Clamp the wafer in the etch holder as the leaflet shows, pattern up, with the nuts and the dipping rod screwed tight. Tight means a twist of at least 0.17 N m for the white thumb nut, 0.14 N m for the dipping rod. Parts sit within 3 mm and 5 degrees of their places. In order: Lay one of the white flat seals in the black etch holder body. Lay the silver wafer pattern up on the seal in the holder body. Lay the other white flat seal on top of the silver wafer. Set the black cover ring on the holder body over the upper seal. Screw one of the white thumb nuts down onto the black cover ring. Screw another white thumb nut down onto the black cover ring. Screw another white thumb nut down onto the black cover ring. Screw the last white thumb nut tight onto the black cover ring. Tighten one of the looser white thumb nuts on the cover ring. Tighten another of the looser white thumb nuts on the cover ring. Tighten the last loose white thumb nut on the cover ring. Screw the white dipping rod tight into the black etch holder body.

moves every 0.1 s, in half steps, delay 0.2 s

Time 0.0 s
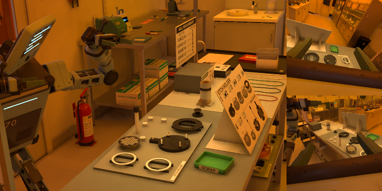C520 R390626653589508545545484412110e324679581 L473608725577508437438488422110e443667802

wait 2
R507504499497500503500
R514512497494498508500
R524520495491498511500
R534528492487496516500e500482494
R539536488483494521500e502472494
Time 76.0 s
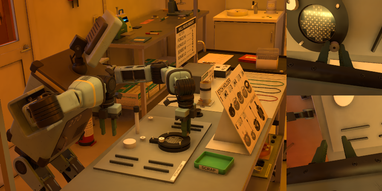C520 R456682639500600500594500465038e411629576 L537697660500600500563500577024e515648734

L500504500500526500500
hold
hold
L500504500500500500510
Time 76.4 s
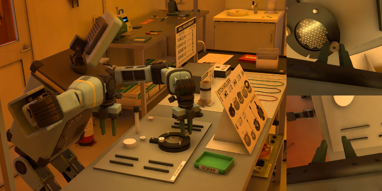C520 R456682639500600500594500465038e411629576 L537697660500600500589500545024e515648734

L500504500500500500509
hold
hold
L500498500500474500500
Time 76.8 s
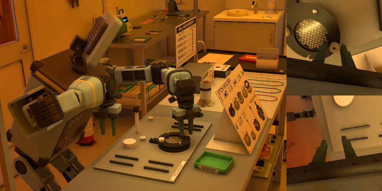C520 R456682639500600500594500465038e411629576 L537698661500600500589500545033e515649734

L500498500500426500500
L500500500500394500500
L500500500499384502500
L502500501499382502500
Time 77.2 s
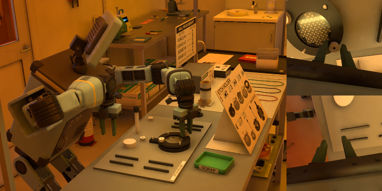C520 R456682639500600500594500465038e411629576 L537697661500600500568500574033e515648734

L502500501500384500500
L500500500500384500500
L498500499500382500500e499488497
L500500500499382502500
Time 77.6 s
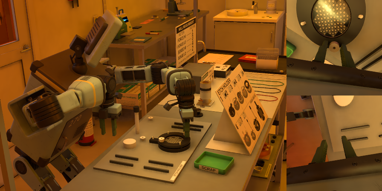C520 R456682639500600500594500465038e411629576 L537697661500600500475500597033e515648734

L500498500499384502500
L499500502499382502500
L500500500500382500500
L500500500500384500500
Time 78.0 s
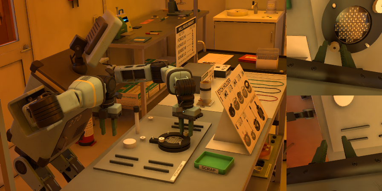C520 R456682639500600500594500465038e411628576 L537697661500600500414500552033e515646734

L498500499499384502500
L500500500499382502500
L500500500500382500500
L500500500502384501500
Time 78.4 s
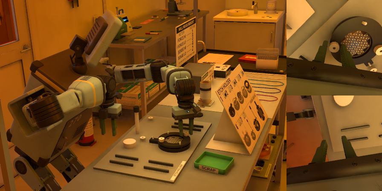C520 R456682639500600500594500465038e411628576 L537697661500600500406500466033e515646735

L500500500500384500500e499488497
L500500500500382500500
L500500500499384502500
L500502500499382502500
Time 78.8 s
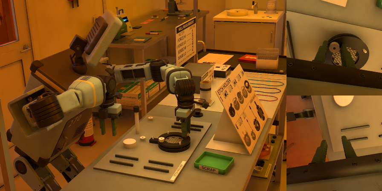C520 R456682639500600500594500465038e411628576 L537697661500600500477500403033e515644735

L500500500500382500500
L500498500500384500500
L499500497499384502500
L501500498499384502500e496488498
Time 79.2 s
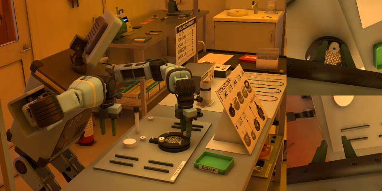C520 R456682639500600500594500465038e411628576 L537697661500600500552500415033e515643735

L500500500501382503500
L499500502502408501486
L500500500500456500500
hold
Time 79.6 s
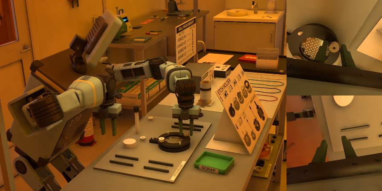C520 R456682639500600500594500465038e411628576 L537697661500600500599500484033e514641734

hold
L500500500500528500500
L500500500500574500495
L500500500500606500500
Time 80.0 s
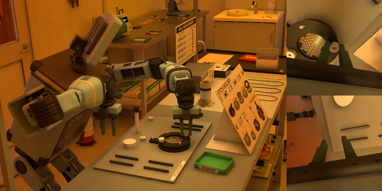C520 R456682639500600500594500465038e411628576 L537697661500600500599500486023e514641734

L500500500501616498500
L500500500501618498500
L500500500500618500500
L500500500498618499500
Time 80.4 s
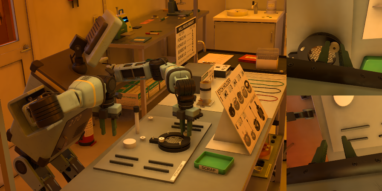C520 R456682639500600500594500465038e411628576 L537697661500600500565500424023e514642734

L500500500498618499500
L500500500500618500500
L500500500500618500500
L500500500500618500500
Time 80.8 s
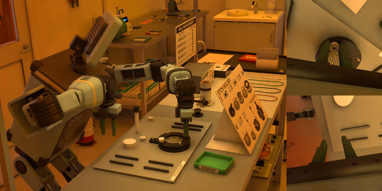C520 R456682639500600500594500465038e411628576 L537697661500600500471500404023e515645734

L500500500499618497500e501496503
L500500500499618497500
L500500500500618500500
L500500500500618500500
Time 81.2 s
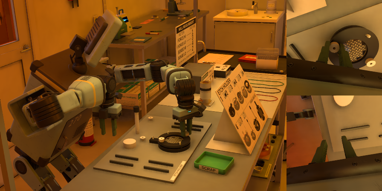C520 R456682639500600500594500465038e411628576 L537697661500600500412500453023e515645734

L500500500500618500500
L502500501501616498500
L502500501501616498500
L500500500500618500500
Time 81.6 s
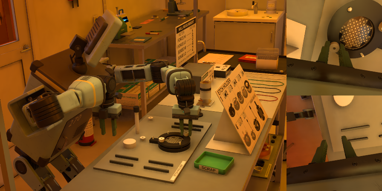C520 R456682639500600500594500465038e411628576 L537698661500600500412500548023e515647734

L500500500500618500500
L500500500498618499500
L500500500498618499500
L500500500501618498500
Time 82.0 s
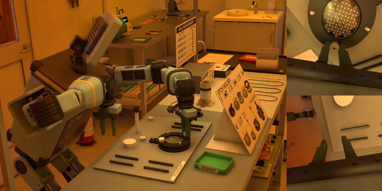C520 R456682639500600500594500465038e411628576 L537698661500600500482500598023e515648734

L500500500501618498500
L500500500500618500500
L500500500500618500500
L500500500500592500500
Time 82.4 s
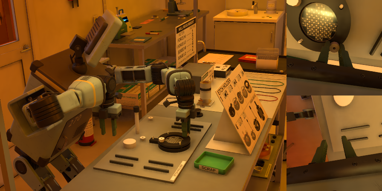C520 R456682639500600500594500465038e411628576 L537698661500600500565500576023e515649734

L500500500500544500500
hold
hold
L500500500500500500510
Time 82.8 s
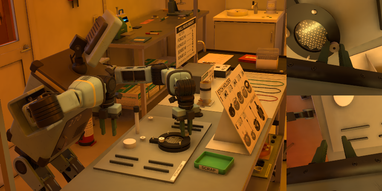C520 R456682639500600500594500465038e411628576 L537698660500600500590500543023e515649734

hold
hold
hold
L500500500500492500500
L500500500500452500500e500494500
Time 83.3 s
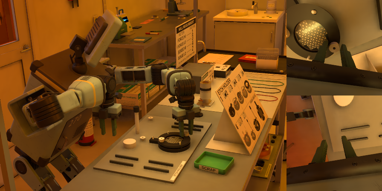C520 R456682639500600500594500465038e411628576 L537698661500600500591500542033e515649734

L502500501500408500500
L500500500500386500500
L500500500500382500500
L500500500499384502500
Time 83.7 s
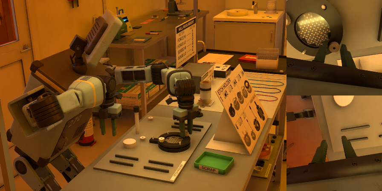C520 R456682639500600500594500465038e411628576 L537698661500600500562500579033e515649734

L500500500499384502500
L500500500500382500500e499492502
Re499496502 L500500500500382500500
L500498500499382502500
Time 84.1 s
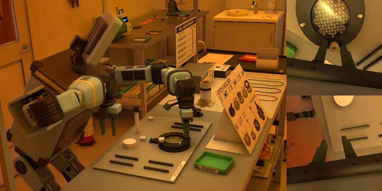C520 R456682639500600500594500465038e411628576 L537698661500600500489500599033e515648734

L500498500499384502500
L499502502500384500500
L500500500500382500500
L500500500499382502500
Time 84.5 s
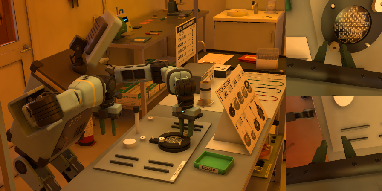C520 R456682639500600500594500465038e411628576 L537698661500600500411500545033e515646735

L500500500499384502500
L500500500500384500500
L500500500500382500500
L498500499499382502500e499488497
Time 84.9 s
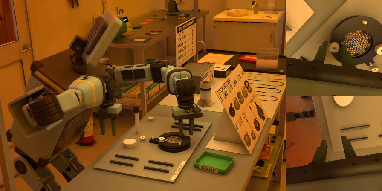C520 R456682639500600500594500465038e411628576 L537698661500600500405500469033e515646735

L500500500499382502500
L500500500500384500500
L500502500502384501500
L500498500501382503500
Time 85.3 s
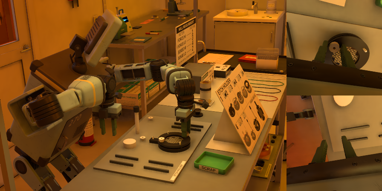C520 R456682639501600500594499465038e411627576 L537697661500600499464500407033e515644735

L500500500499382502500
L500500500500384500500
L500500500500384500500
Re500502500 L501500498500382500500e496486498
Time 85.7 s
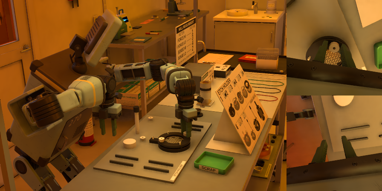C520 R456682639500600500594500465038e411628576 L537698661500600500559500419033e514643734

L500500500499390502486
L500498500499432502500
hold
hold
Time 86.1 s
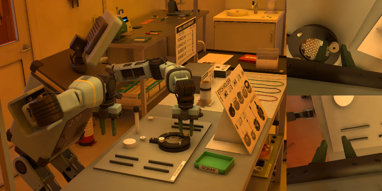C520 R456682639500600500594500465038e411628576 L537698660500600500598500481028e514641734

L500500500500508500500
L500500500500548500495
L500500500501594498500
L500500500501614498500
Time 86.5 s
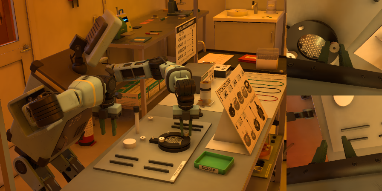C520 R456682639500600500594500465038e411628576 L537698660500600500599500484023e514641734

L500500500501616498500
L500500500501616498500
L500500500500618500500
L500500500498618499500
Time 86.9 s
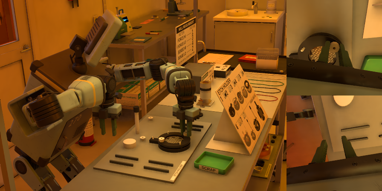C520 R456682639500600500594500465038e411628576 L537698661500600500554500416023e514643734

L500500500498616499500
L500500500498616499500
L500500500499618497500
L500500500499618497500
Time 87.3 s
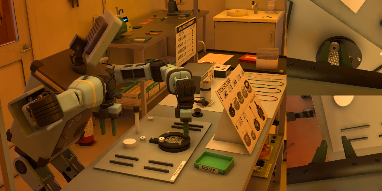C520 R456682639500600500594500465038e411628576 L537698661500600500480500402023e515645734

L500500500500616500500
L500500500500616500500
L500500500500618500500e499496502
L500500500500618500500
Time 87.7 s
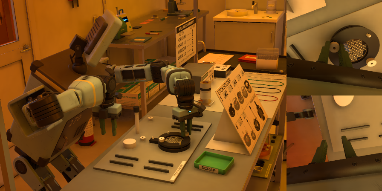C520 R456682639500600500594500465038e411628576 L537698661500600500407500464023e515647735

L500500500501618498500
L500500500501618498500
L500500500500618500500
L500500500500616500500
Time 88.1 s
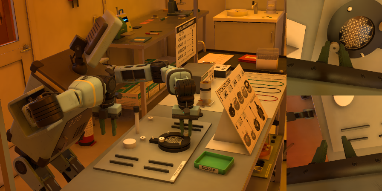C520 R456682639500600500594500465038e411628576 L537698661500600500413500550023e515647734

L500500500498616499500
L500500500498618499500
L500500500501618498500
L500500500501618498500
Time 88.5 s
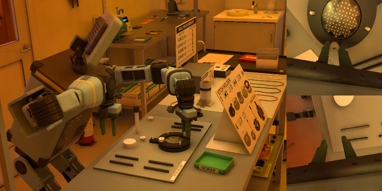C520 R456682639500600500594500465038e411628576 L537698661500600500472500596023e515648734

L500500500500616500500
L500500500500616500500
L500500500500610500500
L500500500500568500500
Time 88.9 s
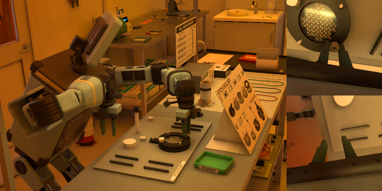C520 R456682639500600500594500465038e411628576 L537698660500600500566500575023e515649734

L500500500500524500500
hold
hold
L500500500498500499510
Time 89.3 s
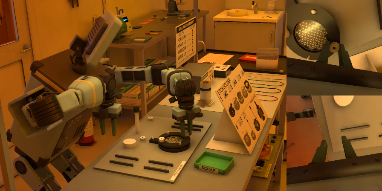C520 R456682639500600500594500465038e411628576 L537698660500600500591500542023e515650734

hold
hold
hold
L500500500502492501500
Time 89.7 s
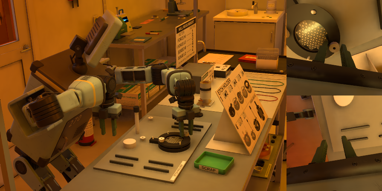C520 R456682639500600500594500465038e411628576 L537698660500600500591500542033e515650735

L502500501502450501500
L500498500500406500500e499490502
L500500500500388500500
L500500500500384500500
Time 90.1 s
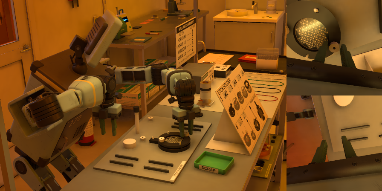C520 R456682639500600500594500465038e411628576 L537698661500600500577500564033e515649734

L500500500500382500500
L500500500499382502500
L499500502499384502500
L499500502500382500500
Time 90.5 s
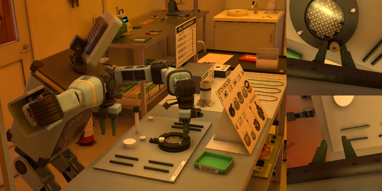C520 R456682639500600500594500465038e411628576 L537698660500600500511500599033e515648734

L500500500500382500500
L500500500500384500500e499488497
L500500500499384502500
L500498500499384502500
